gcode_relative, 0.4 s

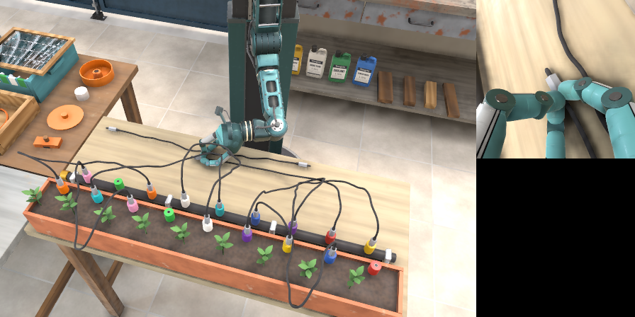R 317 -190 19, 10 -75 -65, -8 65 -76, 0, tips 0 1 143, 10 6 150, -10 6 150. Base. Camera 1106 -78 982, -63 0 -78, 0 100 0

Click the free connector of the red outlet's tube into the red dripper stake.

G91 G1 X-8.6 Y35.0 Z45.0 A0.7 B-0.4 C0.3 S41.0
M100 (thumb) 0.0 3.4 -3.5
M100 (index) -3.1 -2.1 -5.0
M100 (middle) 3.1 -2.1 -6.4
